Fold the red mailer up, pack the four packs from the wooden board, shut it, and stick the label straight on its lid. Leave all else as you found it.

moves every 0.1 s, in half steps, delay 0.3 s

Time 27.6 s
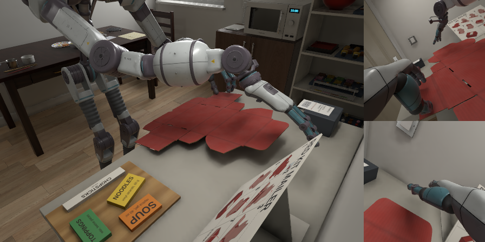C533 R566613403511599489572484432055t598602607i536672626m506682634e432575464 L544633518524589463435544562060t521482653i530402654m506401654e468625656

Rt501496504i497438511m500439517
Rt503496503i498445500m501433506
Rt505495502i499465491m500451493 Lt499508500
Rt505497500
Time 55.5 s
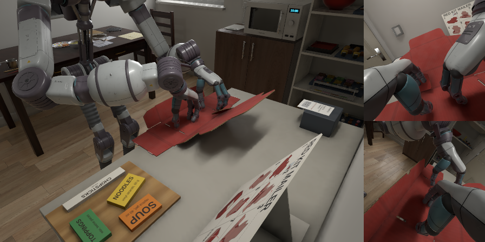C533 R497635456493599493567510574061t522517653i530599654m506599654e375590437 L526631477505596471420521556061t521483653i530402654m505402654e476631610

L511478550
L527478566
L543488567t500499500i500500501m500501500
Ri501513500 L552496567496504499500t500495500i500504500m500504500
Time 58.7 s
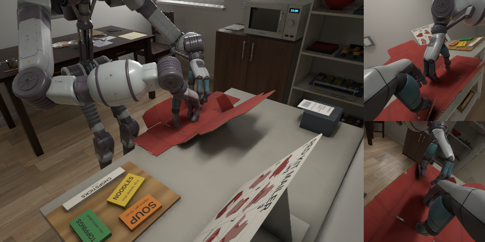C533 R497635457493599493567510574061t522517653i530599654m506599654e375590437 L511627487488595470456522587042t522472653i530410655m506410654e498613636

L557500539t500501501
L540502532
L518504514t500500501
Ri500513501
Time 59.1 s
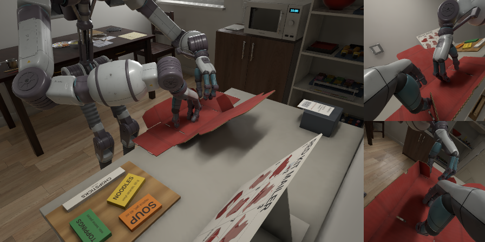C533 R497635457493599492567510574061t522517653i530599655m506599655e375590437 L521625491495593464458531586043t522474652i530410655m506410654e498610643

hold
Rm500502500
hold
hold
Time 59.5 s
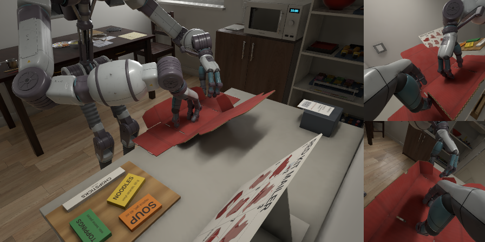C533 R497635457493599492567510574061t522517653i530598655m505599655e375590437 L524625494495593464458531585044t522474654i530410655m506410654e500607647

L521506532497496495500t500502500i500498500m500498501
L538510569494492487500t500506500i500494500m500494501
Rm500500501 L542512591488488479500t500509499i500492499m500492500
Rm500499500 L532514590485484474500t500507500e443488605
L521518585484482472500i500496500e423504593
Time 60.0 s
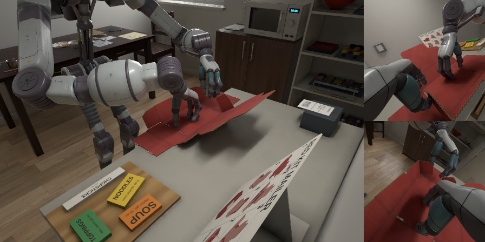C533 R497635456493599493567510574062t522517653i530599655m505600655e375590437 L525625496496593463458532585044t522474654i530410655m506410654e499607649

Rm501500500 L516520579484482472500e401522577
L514530572486484472500m500499500e376546557
L516538566487482470500e357562533
L514550549489484475500e370562510
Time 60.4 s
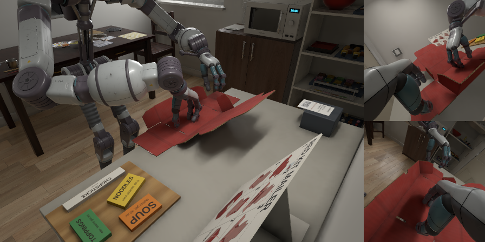C533 R497635457493599493567510574061t522517653i530598655m505599655e375590437 L532626514516588455456547577060t521482653i530402654m506402654e489604670

Ri501513500 L510552522494490485500e406552491
L514548496498496493500e453538476
Ri501513500 L519544481e484526472
Rm499500500 L524534472e506518468
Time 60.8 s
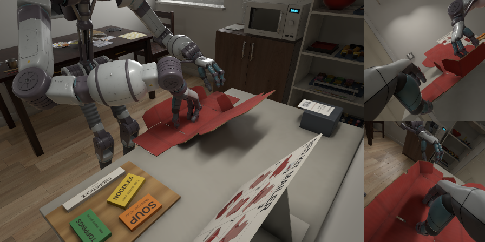C533 R497635457493599493567510574061t522517653i529598655m506599655e375590437 L535632528536578449459562567061t522483654i530401655m506401654e464613679

L528518465e522514465
Rm499500500 L530500466e531508468
L527484469e535500476
L518458476e535490488
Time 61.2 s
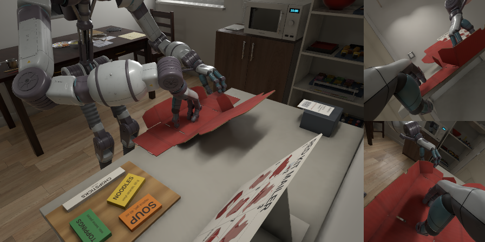C533 R497635457493599492567510574061t522517653i530599655m506599655e375590437 L538640525540576449460564565061t522483654i530401655m506401654e459619674

L510430489e538482500
L499412489e539480504
L489410484e537484495
L480414472e533494481
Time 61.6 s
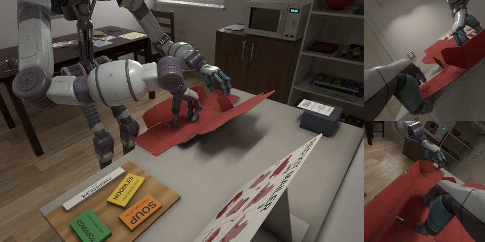C533 R497635457493599492567510574061t522517653i530599655m506599654e375590437 L543637520540576449460564565062t522483654i530401655m506401654e465620669

L472420464t499498499e529504469
L464430455e523512455
L459436447e517520442
Rm501500500 L452448440e510530430
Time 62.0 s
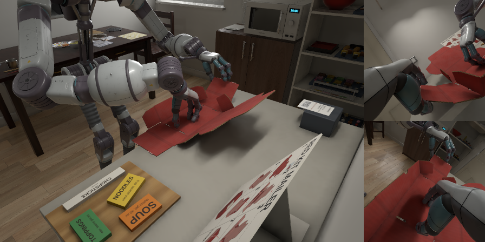C533 R497635457493599492567510574061t522517653i530599655m505599654e375590437 L540618517540576449460564565062t522484654i530401655m506401654e473617668

L447460436e503536421
L443474431e492540415
L441484428t501499501e480540412
L441496430e472538417
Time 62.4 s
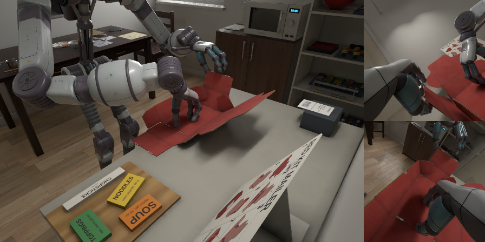C533 R497635457493599492567511574061t522517653i530599655m506599654e375590437 L531604507540576449460564565061t521482653i530401655m506401654e476621656

L443510435t502499501e465536428
Ri500513500 L461512452e471526448
Rm499500500 L483510475e485512476
Le497502495
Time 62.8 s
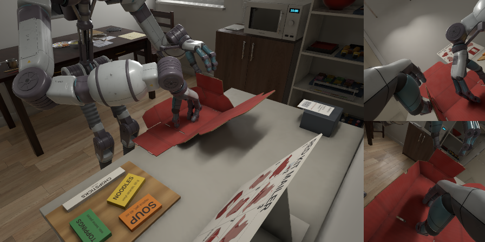C533 R497635457493599492567510574061t522517653i530599654m506599654e375590437 L517600492540576449460564565061t520482653i530401655m506401654e471630635

Lt503500500
Ri500513501
Rm500500501 L522500516500502500500
L550496546500506500500
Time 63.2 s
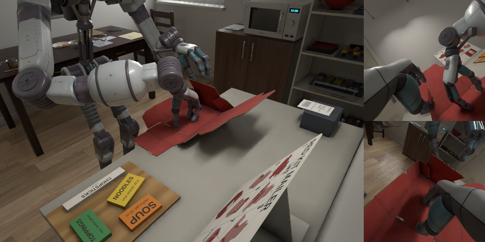C533 R497636457493599492567510574061t522517653i530599654m506599654e375590437 L513601487540577450460564565060t520482654i530401655m506401654e469632632

L568502568499516502500e563436611
L568512570499530502500t501501499e565418629
Ri500512501 L561524564499538502500e563406628
L554532555499540502500t500501500e569390617
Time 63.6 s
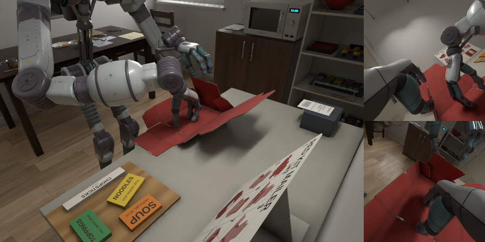C533 R497635456493599493567510574062t522517653i530599654m506599655e375590437 L517601491539576449461564566060t522482654i530401655m506401654e473629638

L544538546499536502500t499501500e575382600
Rm500501500 L537536535499532502500e574380577
L529538528499528502500t499500500e578374557
L527534526501524503500t499502500i500498500m500498500e585360542
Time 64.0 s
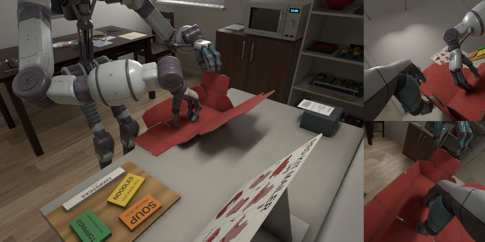C533 R497635457493599492567510574061t522517653i530598655m506598655e375590437 L528604505526576441478564573061t523483653i530401655m506401654e486610663

L521530526506516508500t500505500i500495500m500494500e575368529
L513516525512508514500t500509500i500491500m500491500e549404518
L496500520517496518500t500511500i500489500m500489500
Ri500513500 L485486514522486522500t500511500i500489500m500490500
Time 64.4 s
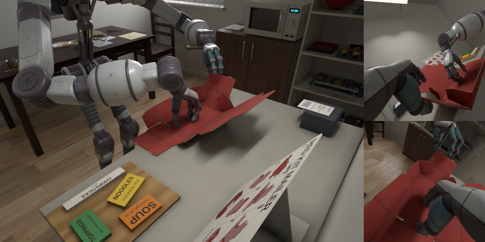C533 R497635457493599492567510574061t522517653i530598655m506598655e375590437 L533610511513576437493564576062t522483653i530401655m506401654e502585676

L482476511524480525500m500493500
L484470511524478525500
L482474511525478525500
L479476508525480525500
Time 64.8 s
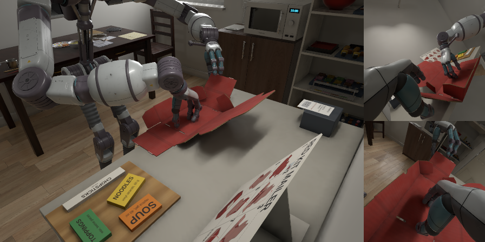C533 R497635457493599493567510574061t522517653i530598655m506599655e375590437 L532611516505583445485555582085t521495653i530389655m506389654e505577679

L474486489525480525500
L471496472525480525500
L471506459525480525500
L473508453526480523500
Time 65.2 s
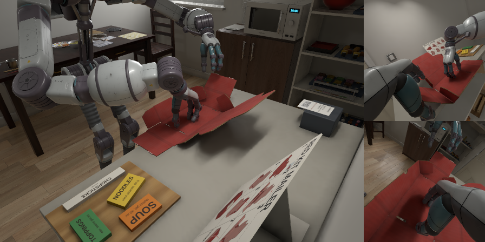C533 R497635457493599492567510574061t522517653i530599655m506599654e375590437 L527605520496592460464536586092t521498653i530385655m506386654e504582676

L473512453525480525500
L474512456524480525500
L474520458524480525500
Rm501501500 L474524458526480523500
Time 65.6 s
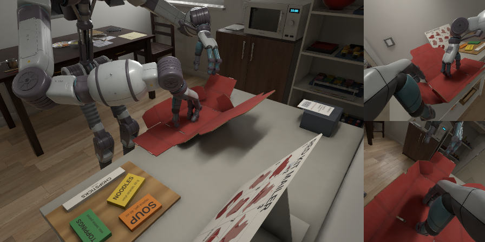C533 R497635457493599492567510574061t522517653i530599655m506599654e375590437 L520605514484596475447513584093t521498653i530385655m506386654e508591659

L473536460525480525500
L475548460524480523500
L467562452516486516500
L460568443508494507500
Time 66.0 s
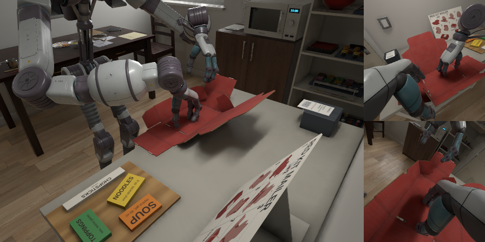C533 R497635457493599492567511574061t522517653i530599655m506599654e375590437 L513608506470595488435489575093t521498653i530385655m506386654e511598640

Rm499500500 L462574448
L478572459
L502556467
L521534467
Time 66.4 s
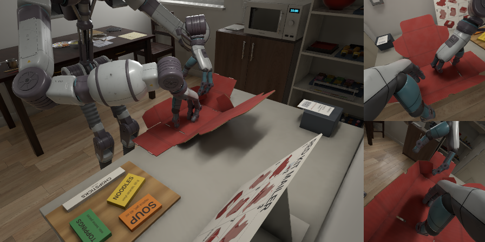C533 R497635457493599492567510574062t522517653i530599654m507599654e375590437 L504621496459591496430472566093t521498653i530385655m506386654e507606623

L534516467
L534510467
L526514477
L514522488t500498501
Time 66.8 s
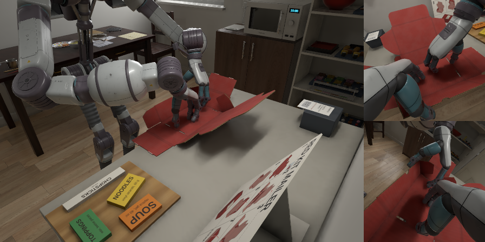C533 R497635457493599492567510574062t522517653i530599654m506599654e375590437 L504630490460591496430472566094t521500653i530385655m506386654e505609619

Ri500512501 L505532497t500497501
L503532499t500496501
L500530500
L500528500t499495501m499496502
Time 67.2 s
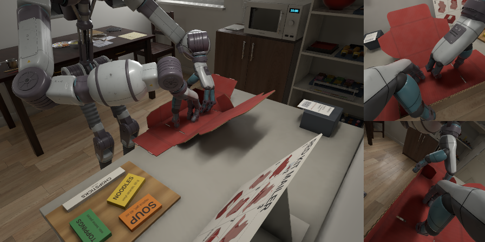C533 R497635457493599492567510574062t522517653i530599654m506599654e375590437 L508632485460591496430472566095t522501653i530385655m506386654e506609616

hold
Ri501512500 Lm498495503
R500530500i502512500 Lt499494500m498494503
R501494496494502506500 Lt499493500m498493503
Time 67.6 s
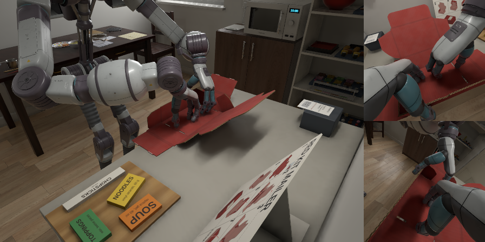C533 R497635457493599492567510573062t522517653i529599655m506599654e375590438 L509633485462592494429475566094t522501653i530385655m507389653e505609616

R502450494494504506500i502512501 Lt499493500
R502420492499516504500i501505500 Lm498491503
R500416494506528502500i499492500 Lt499493501m497490503
R493434496512536502500i499489500 Lm497489503
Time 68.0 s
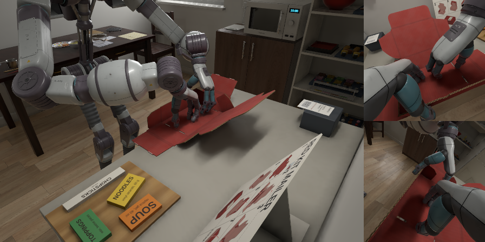C533 R496635457492599492567511573064t522517653i530604655m506599654e375590437 L509633485463593493429476566092t522500653i530385655m507389653e505610617

R492438493514538502500i499491500 Lm497488503
R482446484514538502500 Lt499494501m497488503
R470456476515536501500 Lm498487502
R455472464515536501500e428494483 Lm498486502
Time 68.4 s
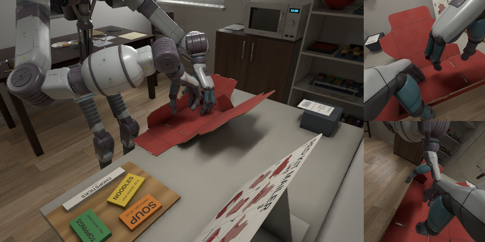C533 R495619456490599497579510561064t522517653i530603655m506599654e374585434 L509632485463593493429477566091t521498653i530385655m506389654e505610617

R446484459516538501500 Lm498485502
R443492456516538501500 Lm497485501
R445496457515536501500 Lm497484501
R450500454515536501500 Lm497483501
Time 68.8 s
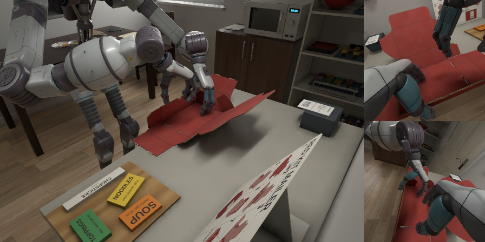C533 R489608453490599509592505539062t522517653i530599655m506599654e363584431 L509632485463593493429477566091t521498653i530385655m506389655e505610617

R457508450514538502500 Lt500495501
R471520446514538502500 Lm498482501
R485528443514536502500
R496536442515536501500 Lm498482500
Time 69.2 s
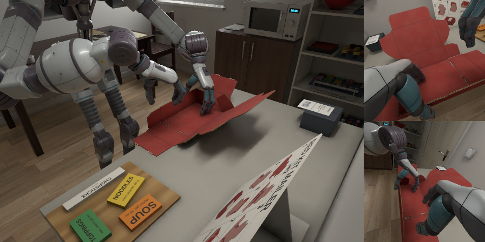C533 R477606445495597522599502514062t522517653i530599655m506599654e346583430 L508632485463593493429477566090t521498653i530385655m506389655e505610617

R502540444515538501500 Lt500496501m498481500
R505540445513538500500
R510540444513538500500 Lt501496500m498480500
R519542449513538500500 Lt501499500m499488501
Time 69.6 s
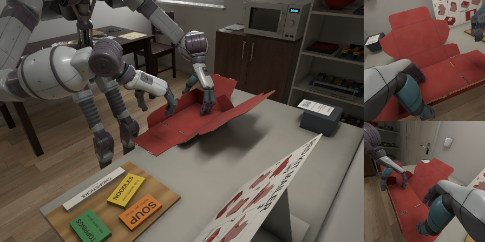C533 R472610435501595532599503488062t522517653i530599655m506599654e336584431 L508632485463593493429477566091t521498654i530385655m506388655e505610617

R528544452512536502500 Lt501497500i499502500m500499500
R545548460510532501500 Lt500495500i499504500m500502500
R557556466508526501500 Lt500496501i500503500
R563572489506516500500 Lt500496501i501500500
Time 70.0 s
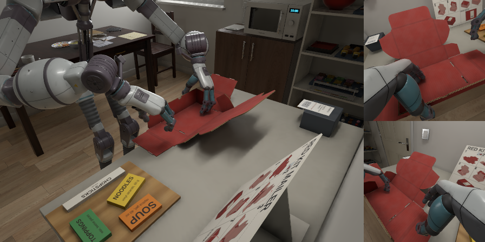C533 R474617424511591540592505462062t522517653i530599655m506599654e333588434 L508632485463593493429476566091t521498653i530385655m506388654e505610617

R560582511502506501500 Lt500497501i500498500m499499502
R543570531e532528519
R523546545 Lt499496501i500498500
R502512553497504497500i502494500 Lm499498502
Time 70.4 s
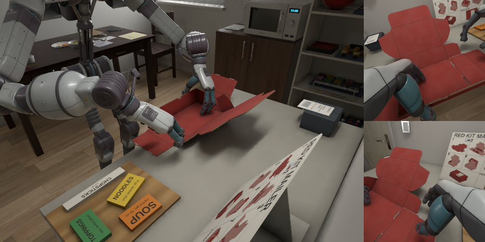C533 R484627418519588544584509446062t522517653i530599655m506599654e341593437 L509633485463593494429476566093t522502653i530388655m507390653e505610617

R489486560497508495500i505490500
R490472564497510495500i506485500 Lt502491502
R496466558496512494500 Lt502489502i500502500m500497502
R506468552491514495500i500499500 Lt502488502i500503500m499498502
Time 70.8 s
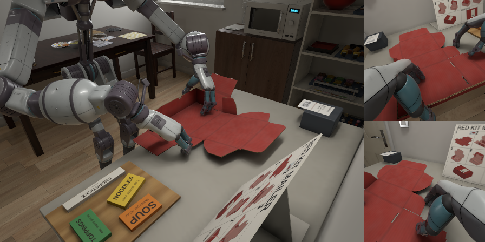C533 R488634422522589541581507442067t522517653i525610654m506599654e343597439 L509633485463593494429476566097t519507652i530386655m506393652e505609617

R516476554486514498500i499503500
R529488558481514500500 Lt501490501i500501500
R540498557476512503500 Lt501492501i500499500m499498502
R548512552473512506500 Lt501494501i500498500
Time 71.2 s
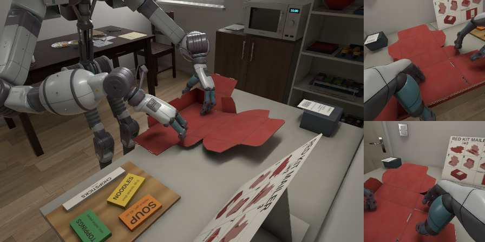C533 R487627434530589534575500434060t522517653i531595654m506599654e337600443 L509633485462592494429476566095t520505652i530387655m507392652e505610617

R553520543471514505500 Lt501495501m499497502
R555532533471514505500 Li500498500
R551540523472514508500e569528535 Lt501495501
R536530512481510506500e548516522
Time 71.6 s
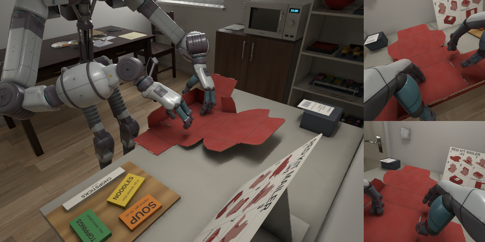C533 R494626445532593517568490428061t522517653i530598654m506599654e346607448 L509633485463593494429476566094t521504652i530388655m506392653e505610617

R518514504e520506509 Lt501496501
Li500499500
hold
hold
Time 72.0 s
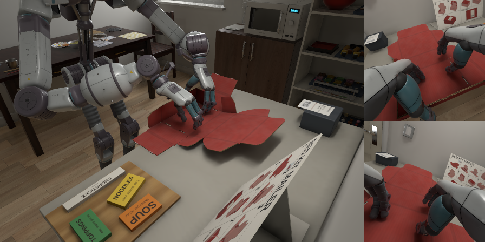C533 R503631450529596497562479424061t522517653i530598654m506599654e359613455 L509633485463593494429476566095t521504652i530386655m506392653e505610617

hold
Lt501494501
hold
R504508495 Li500501500
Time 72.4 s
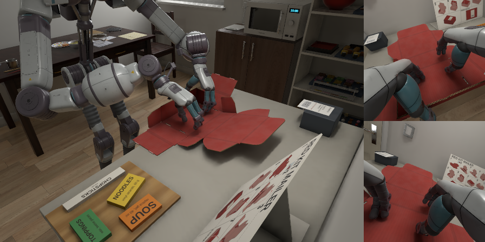C533 R503631450529596497562479424061t522517653i530598654m506599654e359613455 L509633485463593494429476566096t521505652i530385655m506392653e505610617

hold
hold
Li500499500
Lt501495501
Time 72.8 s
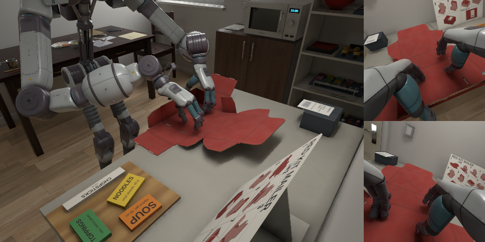C533 R503632450528596497562479424061t522517653i530598654m506599654e359613455 L509633485463593494429476566096t521505652i530385655m506392653e505610617

hold
R484488493
R459472484
R442470466
R440484451t500501500i500499500m500499500e434474470
R441490443499498497500t500505500i500496500m500496500e422470468
R436490444497494495500t500508500i500492500m500492500
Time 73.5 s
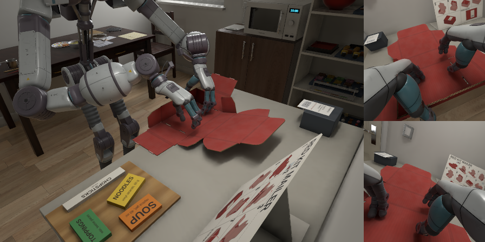C533 R500629449529596496562479424061t522517653i530598654m506599654e356612453 L509633485462592494429476566096t521505652i530385655m506392652e505610617

R427490459496492492500t500511500i500490500m500490500
R418488480495492490500t499511500i500489500m500489500
R413490501495492490500t500510500i500489500m500489500
R413492514494492492500t500501499i500499500m500499500e384460500
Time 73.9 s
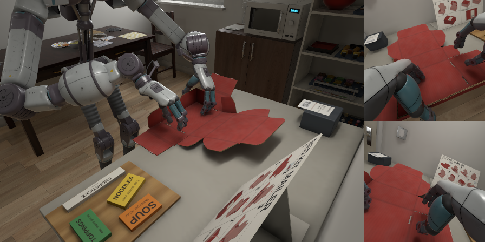C533 R487625439531595496563477426054t522521653i530595654m506595654e341607448 L509633485463592494429476566096t521505652i530385655m506392652e505610617

R421498531494492492500t501512497i500493499m500496499e395462506
R432504547494492492500t500501500i500499500m500498500
R469512563494492492500t500502500i500497500m500496500
R511512569494490492500t500499500i500499500m500499500
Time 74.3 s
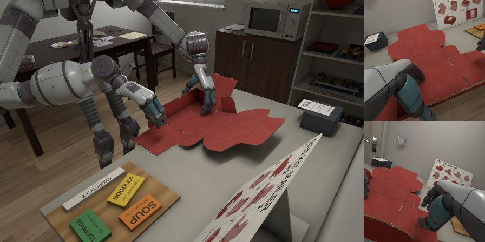C533 R467622439538592493565468431032t522532653i530584654m506584654e312598447 L509633485463592494429476566096t521505652i530385655m506392652e505610617

R543512548496492492500t501514497i500491498m500496499
R553512517497492495500t500500501i500500501m500499501
R554508488499490497500t500502500i500499500m500498500
R552504475498486499500t499493502i500504502m500501501e538490474
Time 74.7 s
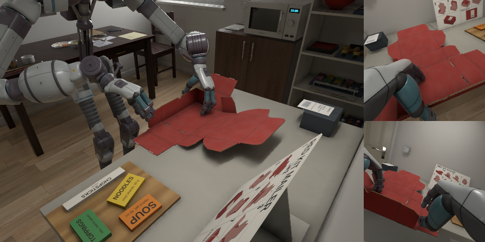C533 R461623450544590492567461436026t522535653i530581654m506581654e306600452 L509633485463593494429476566096t521505652i530385655m506392652e505610617

R556502476498486499500t500496501i500502500m500501500e541486471
R559502486500486500500t500496501
R560504503506486506500i500501500
R557504512515488513500
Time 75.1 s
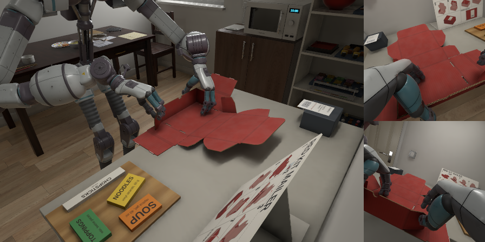C533 R472624451546588493570459442021t521538653i530578654m506579654e314603451 L509633485463593494429476566096t521505652i530385655m506392652e505610617

R551506519520490521500t501501500
R541508522525490525500t502503500
R534508532527490526500t506505500
R526510536527490528500t505505500
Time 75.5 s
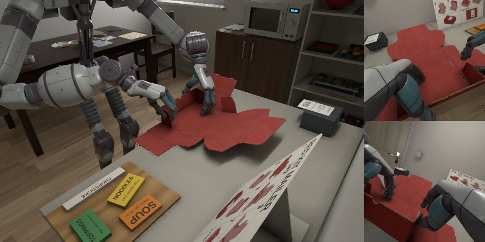C533 R483624451543590501577464448028t520532654i530581655m506580655e326601446 L509633485463593494429476566096t521505652i530385655m506392652e505610617

R517508537527490528500e560480477
R510510535525490527500t503501500
R503506522517492518500
hold
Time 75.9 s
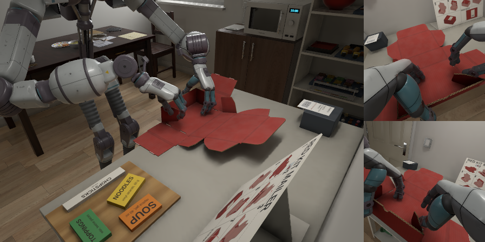C533 R489625458525595519585488449024t521536653i530581655m506581655e340598440 L509633485463593494429476566096t522505652i530385655m506392652e505609617

R502500488496502494500
R501498471486508485500t500498500
R497498463480510479500t499497500
R493498464478510476500
